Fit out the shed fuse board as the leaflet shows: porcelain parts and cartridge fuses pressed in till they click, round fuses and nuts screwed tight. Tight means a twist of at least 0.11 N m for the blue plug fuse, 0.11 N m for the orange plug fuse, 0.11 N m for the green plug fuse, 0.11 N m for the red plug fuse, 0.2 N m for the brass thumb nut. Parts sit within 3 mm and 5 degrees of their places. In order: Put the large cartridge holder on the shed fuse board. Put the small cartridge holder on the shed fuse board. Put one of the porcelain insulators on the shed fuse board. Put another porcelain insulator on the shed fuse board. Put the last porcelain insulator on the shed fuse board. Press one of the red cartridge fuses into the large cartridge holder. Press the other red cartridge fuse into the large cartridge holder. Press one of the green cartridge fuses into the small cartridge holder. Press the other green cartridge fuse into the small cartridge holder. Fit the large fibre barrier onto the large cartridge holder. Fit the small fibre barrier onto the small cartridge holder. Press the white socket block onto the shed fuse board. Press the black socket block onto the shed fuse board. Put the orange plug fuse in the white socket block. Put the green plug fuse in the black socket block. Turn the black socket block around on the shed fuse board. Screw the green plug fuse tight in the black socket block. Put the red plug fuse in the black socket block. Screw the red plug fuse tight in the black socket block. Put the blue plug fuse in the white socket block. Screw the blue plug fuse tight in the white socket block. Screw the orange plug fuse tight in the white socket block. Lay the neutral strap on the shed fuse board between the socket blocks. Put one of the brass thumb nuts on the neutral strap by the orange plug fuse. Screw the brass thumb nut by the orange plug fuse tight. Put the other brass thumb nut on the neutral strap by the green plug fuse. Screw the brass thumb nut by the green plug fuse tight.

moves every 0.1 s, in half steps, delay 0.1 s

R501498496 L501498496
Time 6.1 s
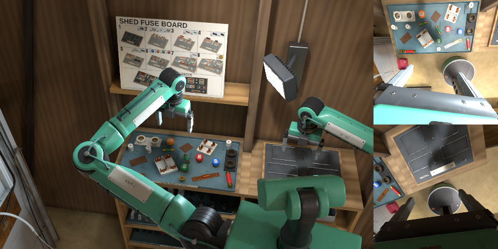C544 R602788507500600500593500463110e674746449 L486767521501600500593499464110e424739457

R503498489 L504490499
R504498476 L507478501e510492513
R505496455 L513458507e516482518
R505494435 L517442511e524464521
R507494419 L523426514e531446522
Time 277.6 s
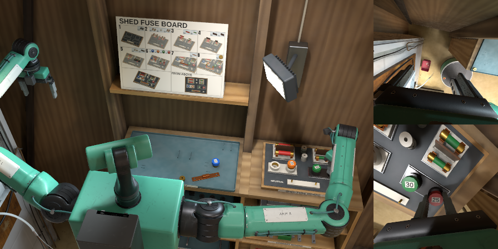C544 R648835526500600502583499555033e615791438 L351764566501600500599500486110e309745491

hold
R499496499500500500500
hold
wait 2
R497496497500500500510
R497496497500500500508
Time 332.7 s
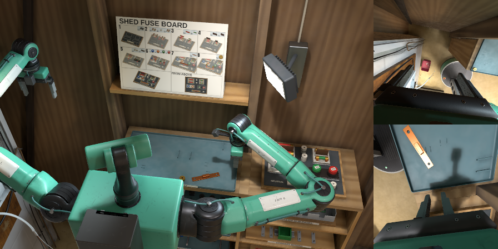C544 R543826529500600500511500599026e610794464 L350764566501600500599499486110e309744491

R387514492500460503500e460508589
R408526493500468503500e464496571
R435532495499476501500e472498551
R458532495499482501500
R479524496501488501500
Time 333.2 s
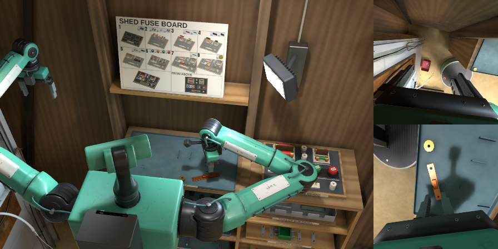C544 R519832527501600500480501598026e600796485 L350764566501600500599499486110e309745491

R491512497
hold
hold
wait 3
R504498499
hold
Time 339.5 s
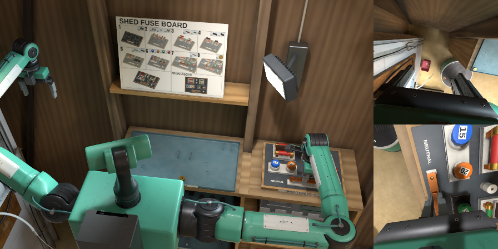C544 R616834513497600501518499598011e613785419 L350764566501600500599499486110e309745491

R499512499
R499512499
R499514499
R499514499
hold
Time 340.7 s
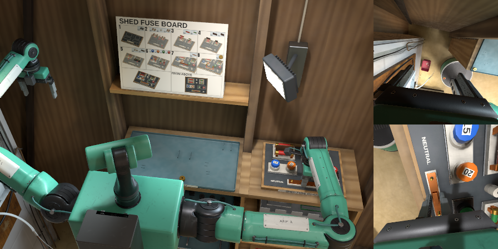C544 R615838513497600501518499598018e613785419 L350764566501600500599499486110e309745491

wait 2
R500494497
R500480497
R496462499501496501507
R469450500500482500500
R436446505500468500516
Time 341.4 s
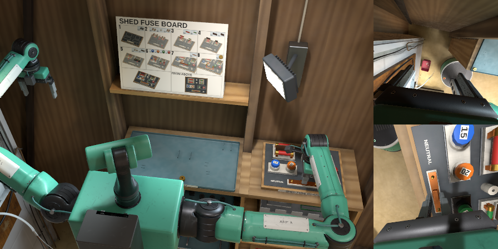C544 R615833513497600501515499599025e613785419 L350764566501600500599500486110e309745491

R404462509501458499500
R384478509501452499500
R373490509500450500500
R370496509500450500500
R370500509500450500500e505512564 Le501500501
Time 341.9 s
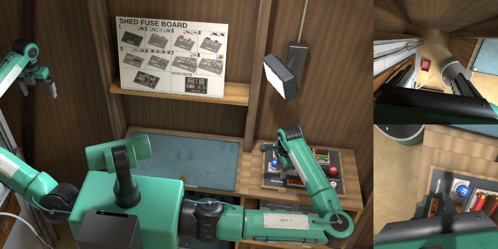C544 R587826516498600501475499597036e614787425 L350764566501600500599499486110e309745491

R370498509500450500500
R369496511501450501500
R370500509501450501500
R373500509500452500500
R370500509500452500500e478510619
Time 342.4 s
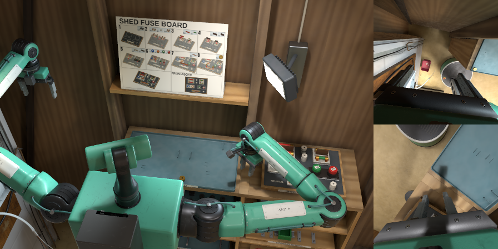C544 R554826518499600501435499576036e614790446 L350764566501600500599499486110e309745491

R369500511500452500500
R370498509500454500500
R373498509500454500500
R373498509501454501500e433504631
R377506508500456503500e430482616
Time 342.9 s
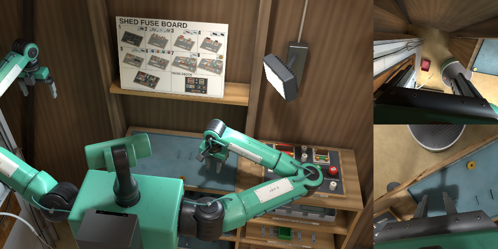C544 R520826521500600500409500542036e604793480 L350764566501600500599499486110e308744491

R384512506499460501500e426482607
R404522506500466500500e433498585
R426532503500472500500
R453534502501480501500
R473530502501486501500
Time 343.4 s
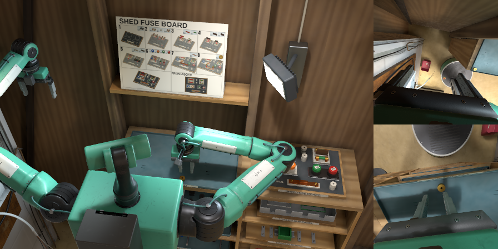C544 R494832523501600500401501511036e585792505 L350764566501600500599499486110e309745491

R490518499
R497506497
hold
hold
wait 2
R506500500
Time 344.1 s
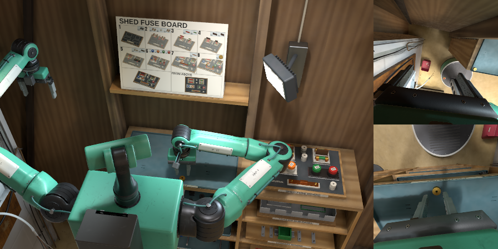C544 R492835523500600500400500507036e582795508 L350764566501600500599499486110e309745490

R507500499
hold
hold
hold
R494508497500494500500
R490518496500490500500
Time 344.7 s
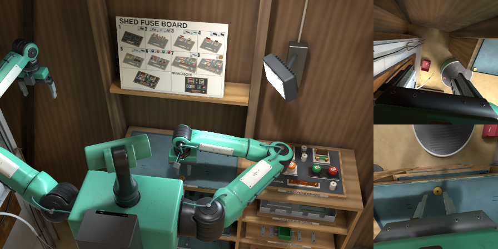C544 R492835523500600500400500507036e583795507 L350764566501600500599499486110e309745491

R493530496500488500500
R499536496499490501500
R501534496
R500524497501498501500
R500512497
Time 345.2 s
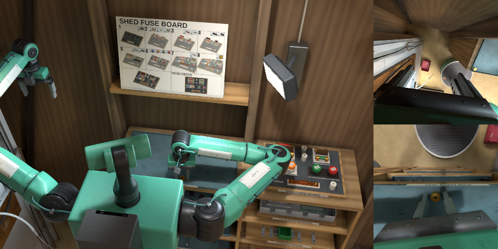C544 R491843523500600499400500499036e582799507 L350764566501600500599499486110e309745491

hold
hold
R503498500500500500465
hold
hold
hold
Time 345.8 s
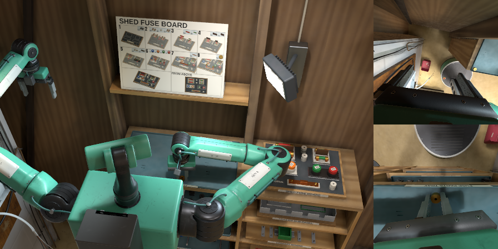C544 R491844523500600500400500499022e582800507 L350764566501600500599499486110e309745491

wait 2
R503482497500494500500
R506462497500488500500
R517438497500480500500
R533426496500472500500
R565428494500464500500
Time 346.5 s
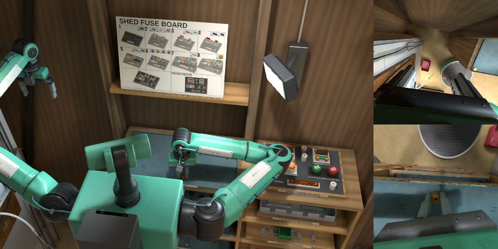C544 R492837523500600500400500490022e583796507 L350764566501600500599499486110e309745491

R596442491500458500500
R617464489500456500500
R622484488500456500500
R623496489500458500500
R624498491501458499500
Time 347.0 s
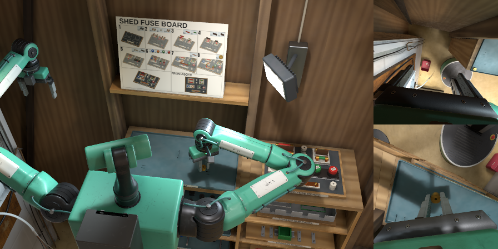C544 R516825521499600500411499455022e600791486 L350764566501600500599499486110e309745491

R626498489500456497500
R624498488500456497500
R623500489500456500500
R623500489500456500500
R623500489500456500500
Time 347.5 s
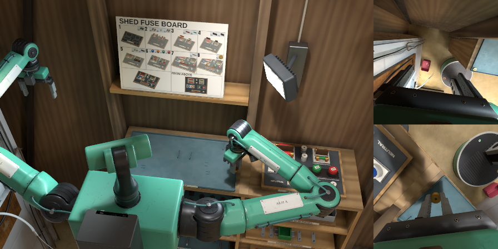C544 R549825519499600500434500425022e613791454 L350764566501600500599499486110e309745491

R623498489501456499500
R623498489501456499500
R623498489500456497500
R617502489500458497500
R607508491501460499500
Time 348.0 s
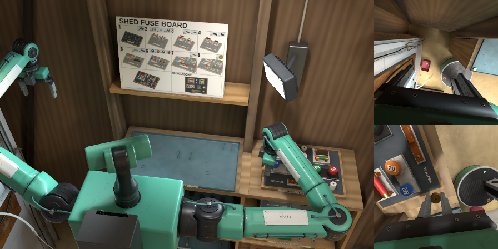C544 R581825517499600501469500405022e615788431 L350764566501600500599499486110e309745491

R592514492500466500500
R572520493499470499500
R547526495500478497500
R523528497501484499500
R507516499
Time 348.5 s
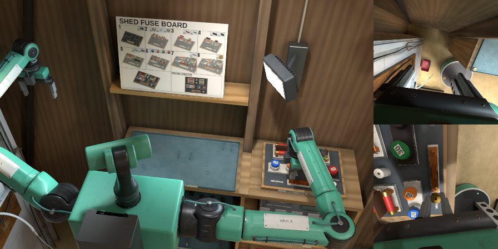C544 R603830515499600500497500400022e614786423 L350764566501600500599499486110e309745491

R501504499
hold
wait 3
R496498499
hold
R496498499
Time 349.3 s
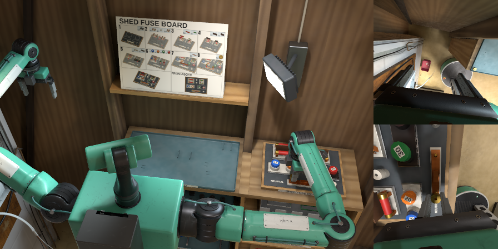C544 R604832515500600501500501400022e614786422 L350764566501600500599499486110e309745491

hold
hold
hold
R501502499
R503508497
R503512497501500499500
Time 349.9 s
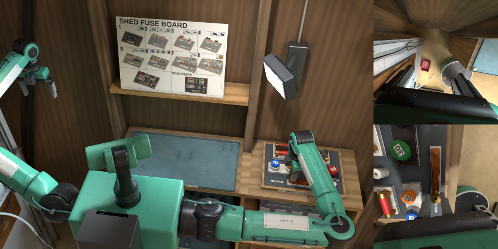C544 R604832515500600501500501400022e614786422 L350764566501600500599499486110e309745491

R500512497
R499510499
R499506499
R500506500
R499506499
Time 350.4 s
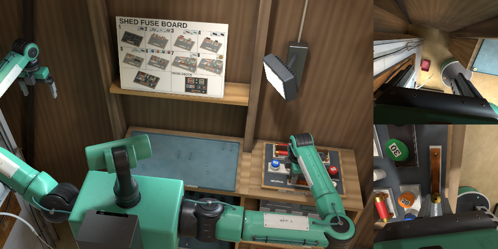C544 R604836515500600501500501400022e614786422 L350764566501600500599499486110e309745491

hold
hold
R499504499501548501500
R499504499501596501500
R500504497501618501500
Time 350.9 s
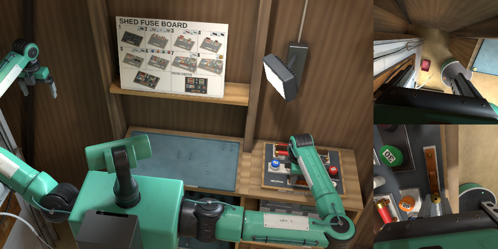C544 R604836515500600502478501402022e614786421 L350764566501600500599499486110e309745491

R499504499501618501500
R499504499501620501500
R499504499501620501500
R499504499501620501500e500506500
R501504499501620501500
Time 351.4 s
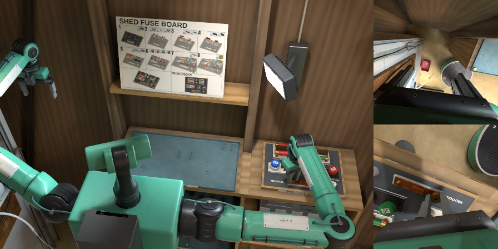C544 R604836515500600501404500472022e614785421 L350764566501600500599499486110e309745491

R501504499501620501500
R501504499501620501500
R501504499501620501500
R501504499501620501500
R501504499501622501500
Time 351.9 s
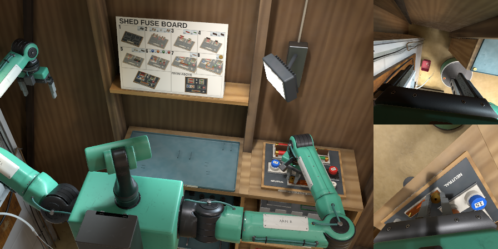C544 R604836515500600502429499571022e614786421 L350764566501600500599499486110e309745491

R501504499501622501500
R501504499500620503500
R501504499500620503500
R500504497501620501500
R500504497501620501500
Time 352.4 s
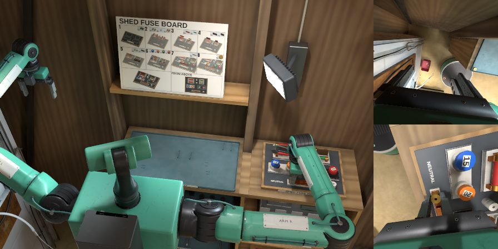C544 R604836515500600501530499596022e614786421 L350764566501600500599499486110e309745491

R500504497501620501500
R500504497501614501500
R500504497500574500500
hold
hold
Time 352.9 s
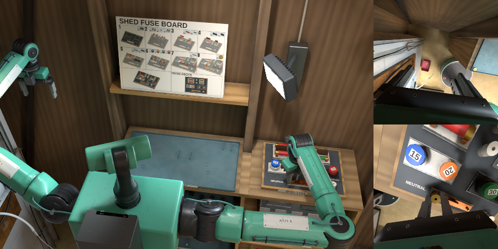C544 R604836515500600502592499540022e614786421 L350764566501600500599499486110e309745491

hold
R501500496500500500510
R501498496500494500509
R500498497500454500500
R499496499500410500500
R499498499499388499500
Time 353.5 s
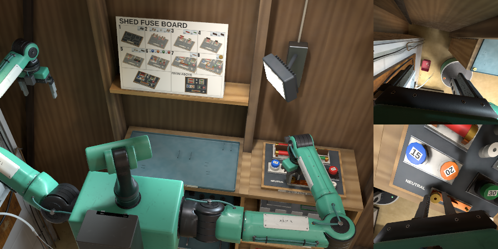C544 R604836515500600502586499551031e614786421 L350764566501600500599499486110e309745491

R500498497499384499500
R500498497500384500500
R500498497500384500500
R499498499501384499500
R499498499501382499500
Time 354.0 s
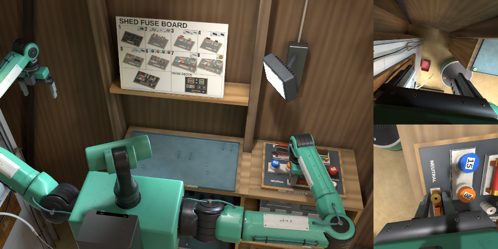C544 R604836515499600501500499600031e614785421 L350764566501600500599499486110e309745491

R499498499500382497500
R499498499499384499500
R499498499499384499500
R500498497500384500500
R500498497500384500500
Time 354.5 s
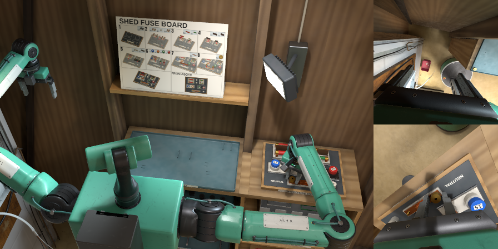C544 R604836515500600501413499549031e614785422 L350764566501600500599499486110e309745491

R500498497500382500500
R499500499501382499500
R499500499501382499500
R499498499499384499500
R499498499499384499500
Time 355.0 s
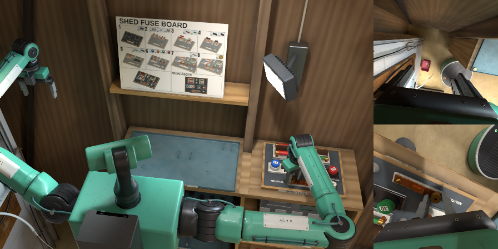C544 R604836515500600502415501447031e614785421 L350764566501600500599499486110e309745491

R500498500500384500500
R500498497500384500500
R500498497500384500500
R500498497499382499500
R500498500500382497500
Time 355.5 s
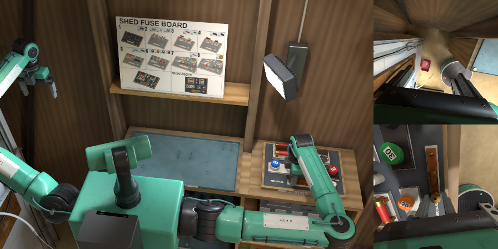C544 R604836515499600502503502400031e614785421 L350764566501600500599499486110e309745491

R499498499501384499500
R499498499500384500500
R500498497499390499500
R499500499499430499500
R499498499500474500500
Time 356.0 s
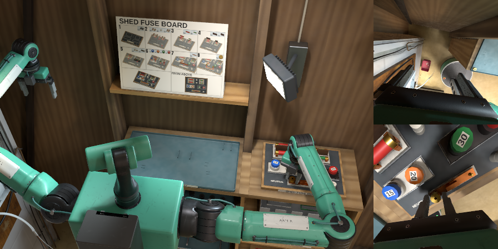C544 R604836515500600502588501452031e614785421 L350764566501600500599499486110e309745491

R499498499
hold
R500498497500500500469
hold
hold
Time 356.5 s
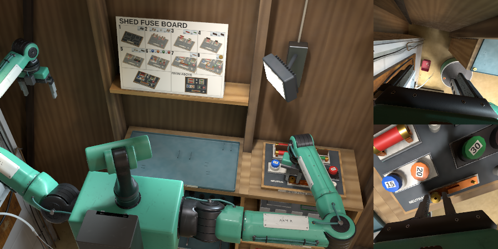C544 R604836515499600502593501463023e614785421 L350764566501600500599499486110e309745491

hold
R501498499500508500500
R501500499500548500500
R501500499500590500500
R501500499500612500500
